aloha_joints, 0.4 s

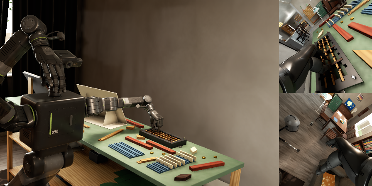R joints 136 44 -69 79 -91 115 -143, 420 -274 1362, 0 0 -100, 100 0 0, 96, tips 15 -12 123, 21 106 124, 4 106 125, -13 107 122, -28 104 102. L joints 112 124 -95 48 121 -83 -83, 57 779 910, 15 -1 -99, -99 8 -15, 8, tips 16 -30 125, 15 -63 126, 6 -43 75, -10 -40 66, -21 -39 60. Torso joints 265. Base. Camera 1370 -878 1572, -66 73 -19, 73 68 7
[1.959, 2.159, -1.664, 0.830, 2.109, -1.456, -1.442, 0.08, 0.016, -0.030, 0.125, 0.015, -0.063, 0.126, 0.006, -0.043, 0.075, -0.010, -0.040, 0.066, -0.021, -0.039, 0.060, 2.369, 0.760, -1.201, 1.388, -1.582, 2.008, -2.504, 1.00, 0.015, -0.012, 0.123, 0.021, 0.106, 0.124, 0.004, 0.106, 0.125, -0.013, 0.107, 0.122, -0.028, 0.104, 0.102, 0.265, 0.000, 0.000, 0.000]

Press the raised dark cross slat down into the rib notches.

[1.966, 2.160, -1.672, 0.831, 2.108, -1.455, -1.446, 0.09, 0.014, -0.030, 0.125, 0.015, -0.063, 0.126, 0.006, -0.043, 0.075, -0.010, -0.041, 0.065, -0.021, -0.039, 0.059, 2.370, 0.757, -1.202, 1.384, -1.583, 2.008, -2.505, 1.00, 0.015, -0.012, 0.123, 0.021, 0.106, 0.124, 0.004, 0.106, 0.125, -0.013, 0.107, 0.122, -0.028, 0.104, 0.102, 0.264, 0.000, 0.000, 0.000]
